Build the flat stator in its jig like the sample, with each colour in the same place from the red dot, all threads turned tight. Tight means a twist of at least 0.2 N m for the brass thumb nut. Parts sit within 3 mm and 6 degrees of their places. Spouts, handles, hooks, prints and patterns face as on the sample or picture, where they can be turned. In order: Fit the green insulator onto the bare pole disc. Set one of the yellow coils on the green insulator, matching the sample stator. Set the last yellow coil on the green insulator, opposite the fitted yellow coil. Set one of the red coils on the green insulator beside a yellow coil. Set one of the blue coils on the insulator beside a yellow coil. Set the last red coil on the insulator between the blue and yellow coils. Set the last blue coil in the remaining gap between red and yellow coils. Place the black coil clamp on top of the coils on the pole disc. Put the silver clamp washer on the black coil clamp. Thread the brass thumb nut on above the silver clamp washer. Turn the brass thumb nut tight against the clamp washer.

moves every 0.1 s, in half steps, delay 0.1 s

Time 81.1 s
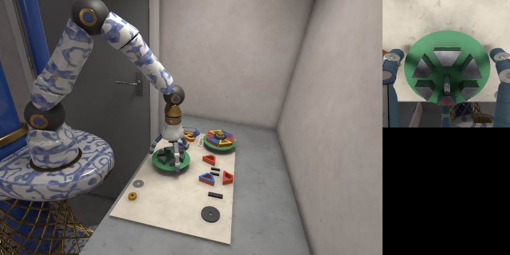C528 R494630425500600501434501425142t500415646i575542645m426542645e436512411

R500478500t500489492i508505493m491506493
Ri506504495
R500500500m497502497
hold
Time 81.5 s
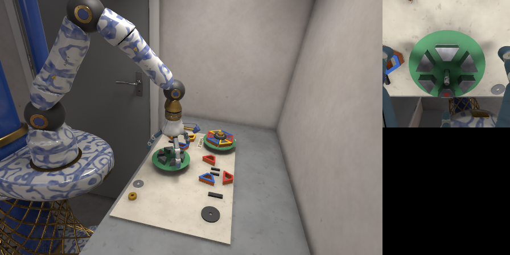C528 R494627425500600501434501425142t500404638i583547639m418547639e434511411

hold
Rt500502502i499500501m501500501
Rt500506505i495498504m505497504
Rt500510507i491495506m509495506
Rt500511507i490494507m510494507
Ri492495505
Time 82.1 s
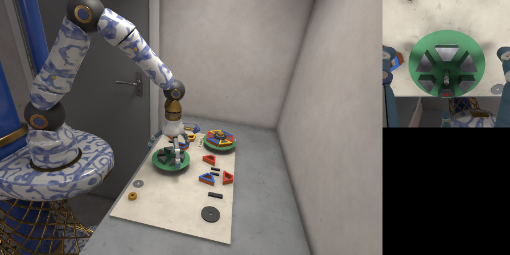C528 R494627425500600501434501425142t500412643i577545643m423544643e434511411

Rt500504502
Ri498499501
hold
R500498500t500502500i497499500m503499500
R500486500t500508500i492496500m507496500
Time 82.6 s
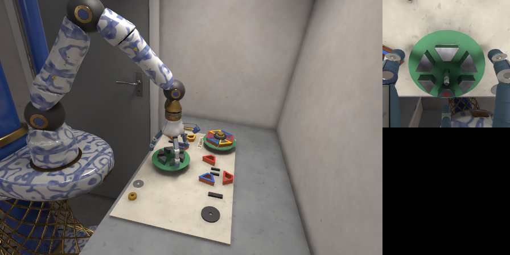C528 R494627425500600501434501425142t500418647i571541646m429541646e434511411

R501472502500498500500t500512500i489494500m511494500
R506458515500492500500t500511500i490494500m510494500
R512452530500484500500t500508500i490494500m510494500
R518466544500474500500t500506500i490494500m510494500
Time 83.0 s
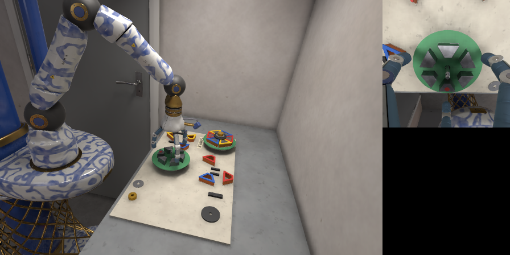C528 R495621426500600501435501424124t500430647i560535647m440535647e432510411

R523484556500466500500t500505500i490494500m510494500e520510507
R525496561500464500500t500506500i490494500m510494500
R525498561500464500500t500507500i490494500m510494500
R524500564500462500500t500508500i490494500m510494500
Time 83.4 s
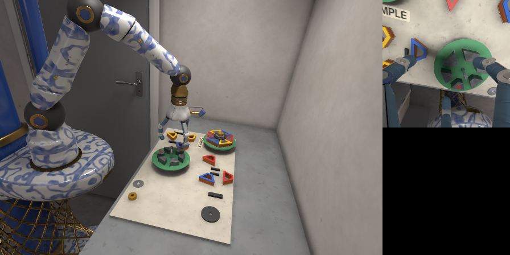C528 R499617437500600501454501411101t500437647i548528647m451528647e434511413

R526500563500462500500t500509500i490494496m510494497
R526500563502462499500t500509500i490494492m510494492
R525500561502464499500t500509500i489494488m510494489
R523502562500464500500t500509499i490494490m510494489
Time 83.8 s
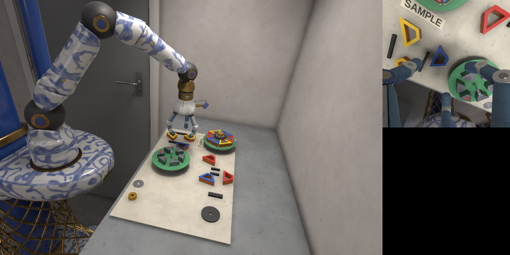C528 R505617451500600501482501402073t500448647i535520643m464521643e441516417

R524504564500464500500t500511493i496498494m504498494
R523512562502464499500t500512489i497498497m503498497
R521522556502466499500t500512488m502499499
R519536546502472499500t500509494i498498499m501500499
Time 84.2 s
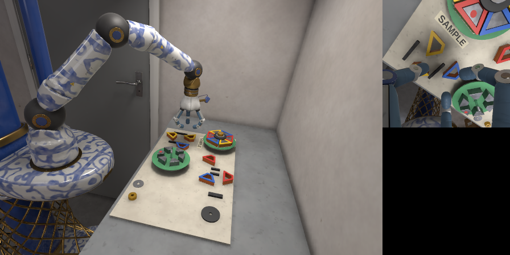C528 R510618466499600501512501401049t500464639i526515633m473515633e450525425

R515548537502478499500t500506500i491495496m508495496
R509552522499486498500t500497502i499500500m501499500
R505550511499492498500t500499498
R502536504t500501496i504502502
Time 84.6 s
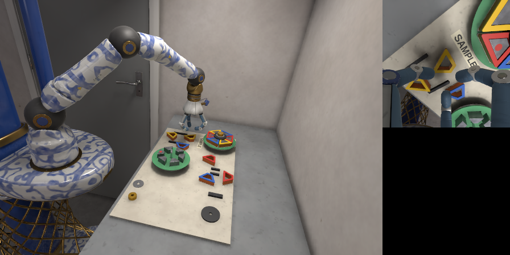C528 R513627473499600501525501403038t500470636i521512631m478513631e454530428

R500522500502500499500t500504497i495497498m506497497
Rt500499500i501501501m499501500
R500502500t500501500i502501501
hold
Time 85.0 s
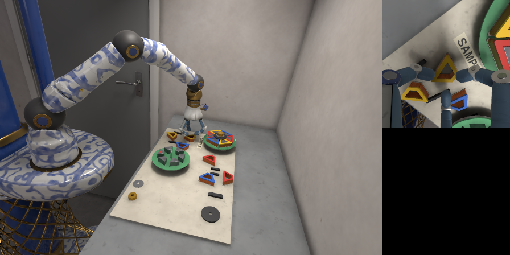C528 R513633473499600501527501404037t500471633i522513631m478512631e456533429

hold
R502510499500502500500
R504520498
R504522498500502500500
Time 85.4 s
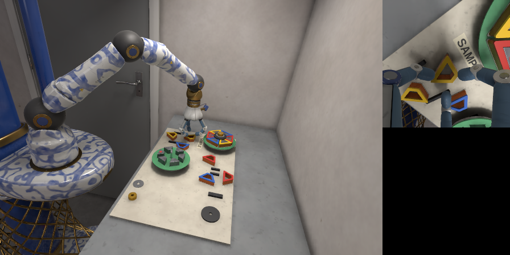C528 R514634473500600501526501403042t500471633i525514633m475515632e457534430

R500516500
R498508501
hold
hold
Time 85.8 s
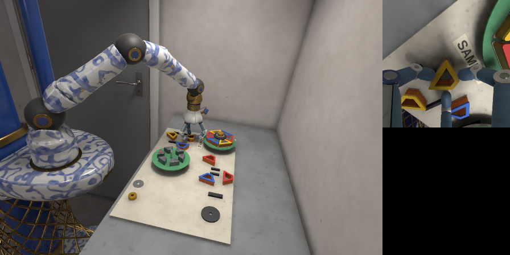C528 R514637473500600501525501403042t500471633i525514633m475515632e457535430

Rt500503500i497499500m502499500
Rt500506500i495497500m507496500
Rm509495500
Rt500504500i496497500m504498500
Rt500501499i496498498m503498498
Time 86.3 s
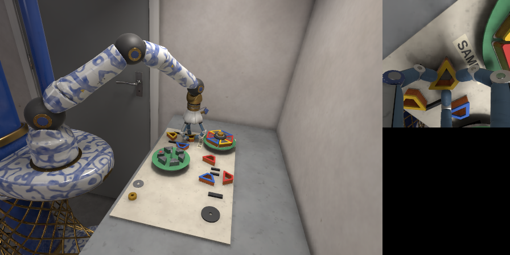C528 R514637473500600501525501403033t500476633i522513633m480512633e457535430

Rt500502498i495497497m504497497
R500500500
R500488500m504498498
R499470498
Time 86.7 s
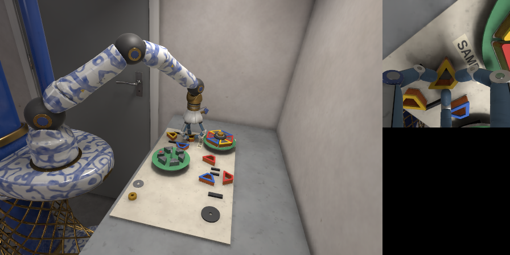C528 R514636473500600501525501403032t500476633i521512633m480511632e457534430

R496446491t500503498i495497497m505498497e486474482
R490430480i494497497e476462473
R477428460500498500500t500504497i493496496m506497496e464450465
R463438442i492496496m507496496e455442458
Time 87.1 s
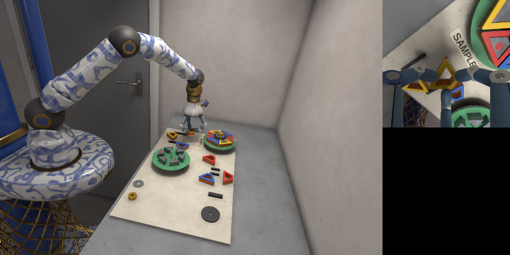C528 R512625470500600501525501403032t500476632i521512633m480511632e454529427

R455460428500498500500t500505497i492496495e453444452
R452482418501496502500t500506497i491495495m508496495
R450494415499496503500i490495494m509495494
R450498415499496503500t500507497m510495494
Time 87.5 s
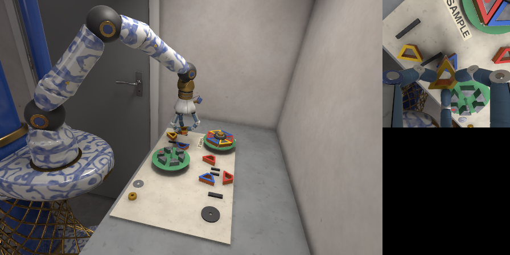C528 R501618452501600502528501404032t500475632i521512632m480511632e441515414

R449500417t500508496i489494493
R453502422500498500500i488494493m511494493
R467514445t500509495i487493492m512493492
R481528469499498503500
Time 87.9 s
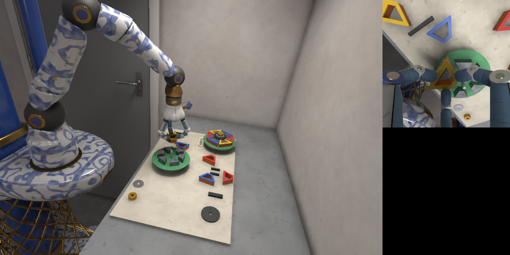C528 R493619437501600502530501405032t500476632i521512632m480511632e433510409

R492528486i486492491m513493491
R498518494t500510494i485492490m514492490
hold
Rt500511493i484491489m515491489
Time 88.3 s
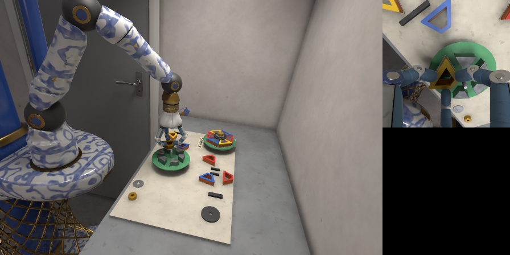C528 R491624434500600501531501405032t500476632i521512632m480511632e433510408

hold
Rt500512493i483490488m517491488
R500500500
R500502500499500498500t500513492i482489487m518490487
R498506501497498497500t500514492i481489486
R497508499m519489486
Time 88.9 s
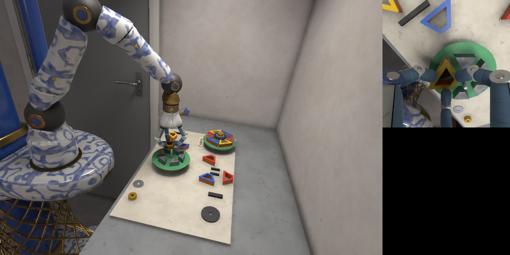C528 R491624435500600501530501405032t500476632i521512632m480511632e433510408

R499510498t500515491i480488485m519489485
R502514499
R500516500
R500516500
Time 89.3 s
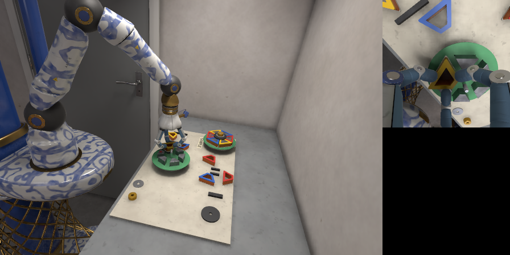C528 R491627434501600500531499405032t500476632i521512632m480511632e435511409

R500512500
R500506500
hold
hold
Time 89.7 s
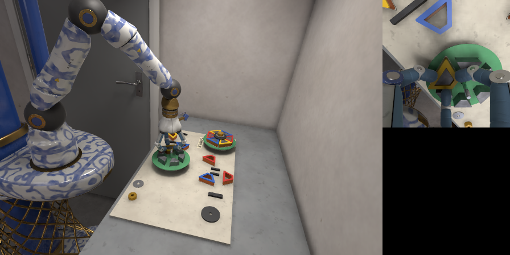C528 R491629434501600500531499405032t500476632i521512632m480511632e436512409

R500500500t500511493i484491489m515491489
R500502500t500504498i494497497m506497497
Rt500499500i501500500m499500500
R500498500t500498500i501501500m499501500
R499484503t500497500i502501500m498501500
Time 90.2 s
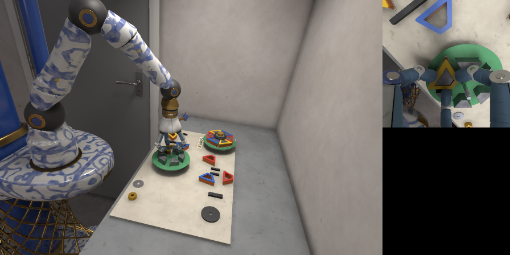C528 R491630434501600500531499405032t500475632i521512632m480511632e436512409

R499468507500502500500t500496500i504503500m496503500
R500460532500506500500
R502464562500508500500m497502500
R505480587500512500500
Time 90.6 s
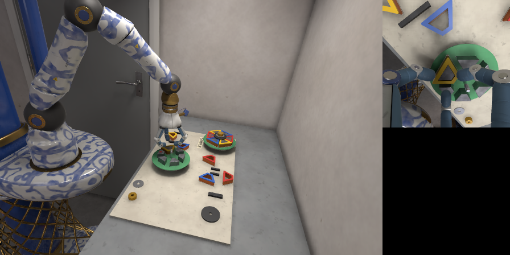C528 R491623439501600500529499404040t500471632i525514632m476514632e433510411

R503494598501514502500
R504500604503516501500
R504502604502516499500
R501516597502514499500
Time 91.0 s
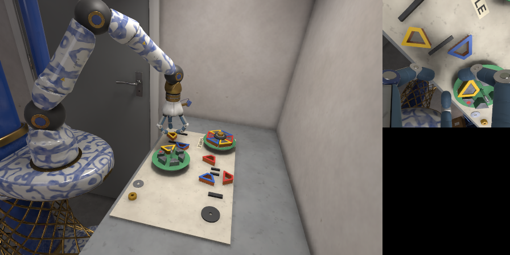C528 R492621458500600500520500402042t500471632i525515632m475514632e437513418

R502532585503512501500
R501544556e533532532
R500548526502504499500e526526517
R500538506
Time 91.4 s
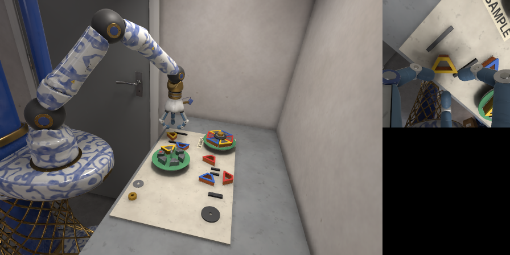C528 R492627476499600501511501401042t500471632i525515632m475514632e443520428

R501522502
R500510500
hold
hold
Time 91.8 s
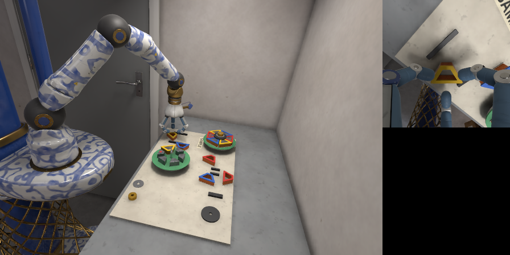C528 R492633477499600501510501401042t500471632i525515632m475514632e446523430

hold
R501510497
R501520497500498500500
R500520500
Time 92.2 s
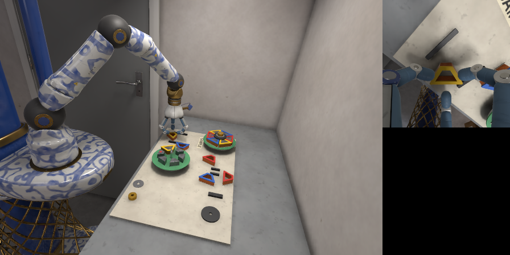C528 R492635476500600501510501401042t500471632i525515632m475514632e446523430

R500514500
hold
hold
hold
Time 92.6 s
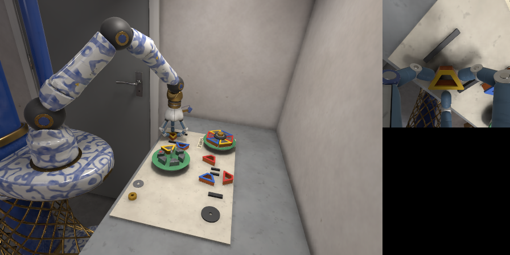C528 R492637476499600501511501401042t500471632i525515632m475514632e447524430

Rt500506500i495497500m505498500
R500500500i491495500m509495500
Rt500506500i496498500m504498500
Rt500500501i496497500
Rt500502498i495497497m505497497
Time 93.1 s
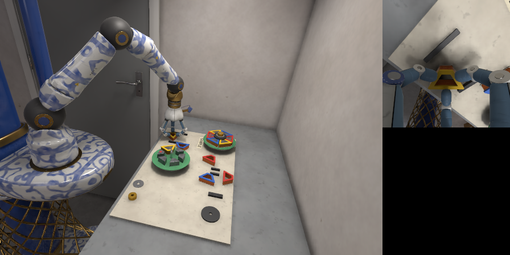C528 R492637476500600501511501401032t500475633i520512633m479512633e447524430

hold
R499492498t500503498
R499478498t500504498i495498497m506497497
R501454493500496500500t500505498i494497497m507497497
R501430482500490500500t500505497m508496496
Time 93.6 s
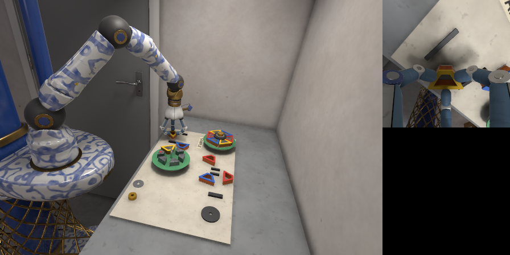C528 R492632476500600501512501401032t500475633i520511633m479512633e445522429

R503424460500478500500t500506497i493496496
R506434435500462500500i492496495m509495495
R508456415500450500500t500507497i491495495m510494495
R508478402499442503500
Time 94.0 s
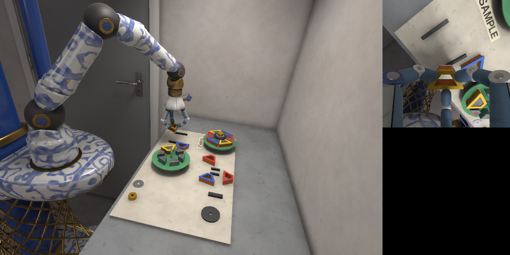C528 R493619466501600502533501405032t500475633i520511633m479512633e440516422

R507494396499440503500t500508496i490494494m511494493
R509498395498440501500t500509495i489494493m512493492
R509498395500438500500
R510500397500438500500t500510494i488493492m513492491
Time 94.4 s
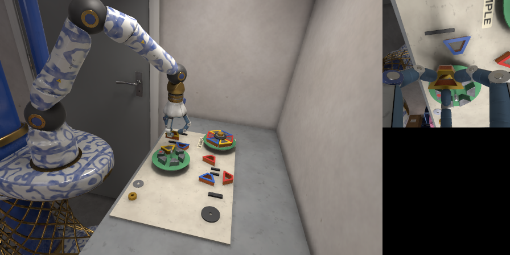C528 R495618443500600501570501429032t500475633i520511633m479512633e436512410

R510500397498438501500e491496447
R509500399498440501500t500511494i486492491m515491490
R506508413500450500500
R504522440501464502500t500512493i485491490m516490489
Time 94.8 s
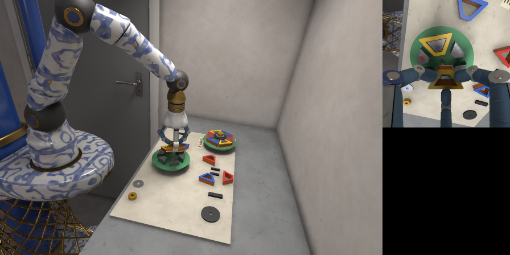C528 R497618421501600501594500466032t500475633i520511633m479512633e433510399

R502528469498480501500
R502522488498492501500t500513492i484491489m517490487
R499512498i483490488m518489487
hold
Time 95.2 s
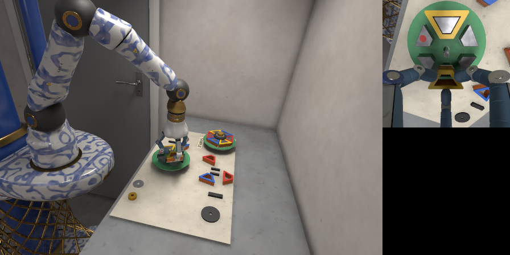C528 R497623415500600501598500479032t500475633i520511633m479512633e435512394

Rt500514491i482489487m519489485
hold
R500500500t500515490i481489486m521488484
R502502499499500498500
R503502501497500497500
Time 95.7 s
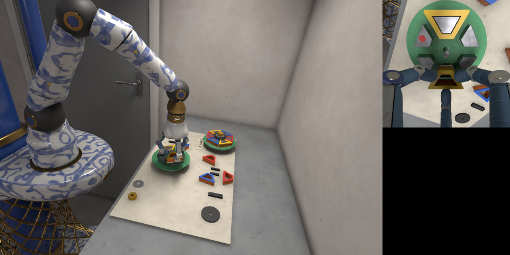C528 R498624415500600501598500479032t500475633i520511633m479512633e436512394

R503504501
R500508500
R500512500498500501500
R500516500
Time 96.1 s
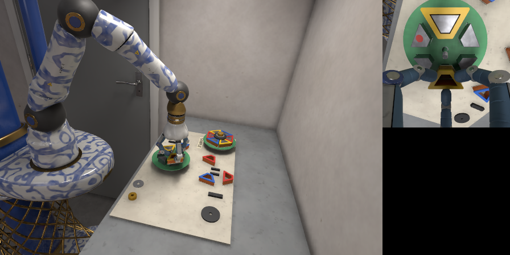C528 R498626415501600499598499479032t500475633i520511633m479512633e437513395

R500518500
R499516498
R500510500
R500504500
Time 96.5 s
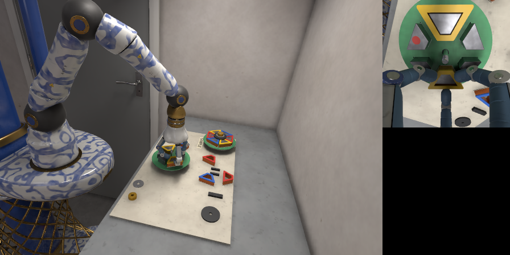C528 R498629415501600499598499479032t500475633i520511633m479512633e439514395

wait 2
R500500500t500513493i484491490m517490488
R500502500t500505497i493496496m507496496
Rt500499500i501500500m499500500
R500498500i501501500m499501500
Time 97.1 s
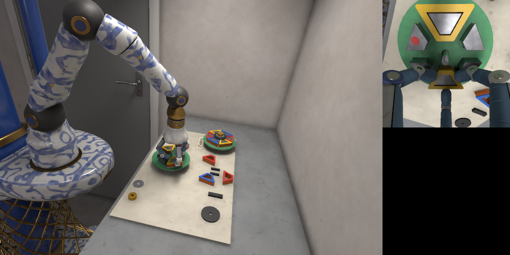C528 R498629415501600499598499479032t500475633i520511633m479512633e439514395

R500484500t500498500i502501500m498501500
R506468498t500496500i505503500m496503500
R532462493
R562466488502498499500
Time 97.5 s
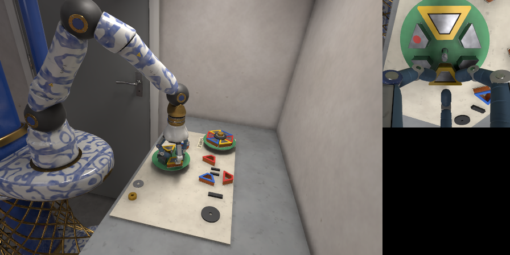C528 R499625415501600499598499479038t500472633i523513632m477513633e438513395

R584480483
R595492479500498500500
R600500481500496500500
R602502480502496499500
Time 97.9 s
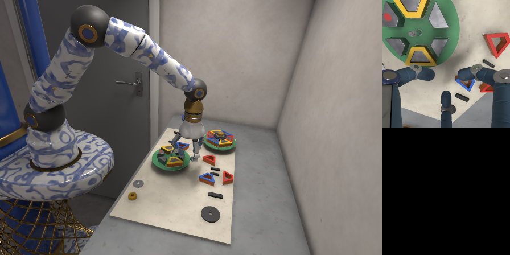C528 R515621412501600500598499480042t500471633i525514633m475515633e446519393

R602502480
R600504481501498497500
R595518483499496498500
R583534486499496498500
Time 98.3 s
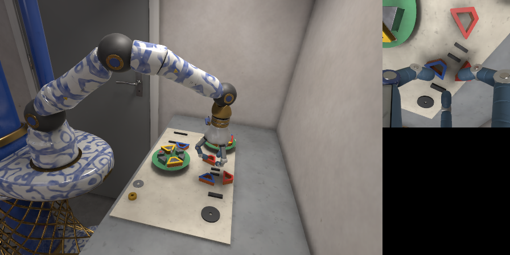C528 R539622407500600502598500483042t500471633i525514633m475515633e464539393

R555546491
R526548496
R508536499
R502522499
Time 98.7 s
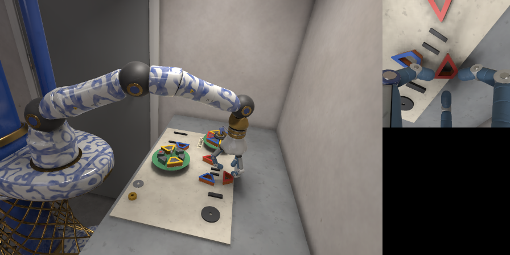C528 R549630405500600501599500484042t500471633i525514633m475515633e470549394

R502510499
hold
hold
hold
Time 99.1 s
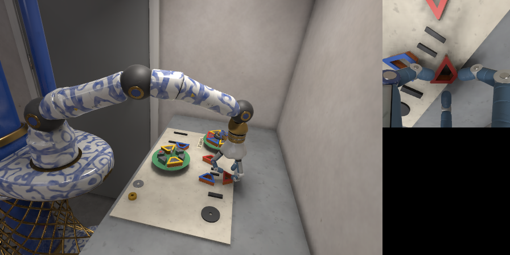C528 R549633405501600501599499484042t500471633i525514633m475515633e471550394

R500510500
R500520500502500499500
R500522500
R498516501
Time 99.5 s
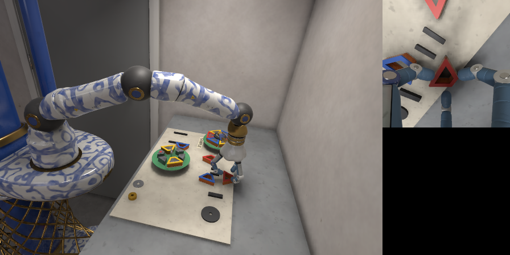C528 R550636405501600502599499484042t500471633i525514633m475515633e471551394

hold
hold
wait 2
Rt500505500i498499500m503498500
Rt500507500i496498500m505497500
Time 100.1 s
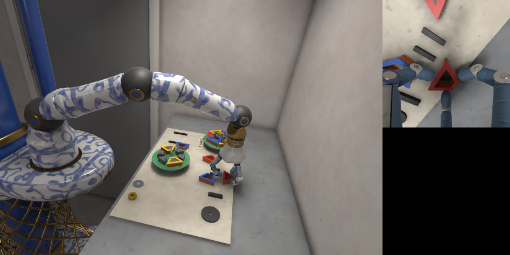C528 R549637405501600502599499484042t500471633i525514633m475515633e471552394

Ri496498500
Ri496498500m502499500
Rt500498500i496498500m500500499
Rt500500498i497498498m504497497
